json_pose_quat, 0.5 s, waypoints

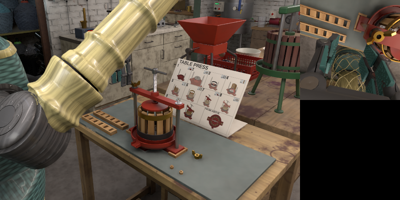R 677 33 264, 0 0 -100, -21 -98 0, 50. Base. Camera -211 -692 652, 77 50 -39, 55 -84 0
{"arm": {"position": [0.677, 0.033, 0.264], "rotation": [0.002, -0.995, 0.103, 0.001], "gripper": 0.050}, "base": [0.000, 0.000, 0.000]}

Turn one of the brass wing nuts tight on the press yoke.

{"arm": {"position": [0.754, 0.021, 0.264], "rotation": [0.004, -0.995, 0.103, 0.001]}}
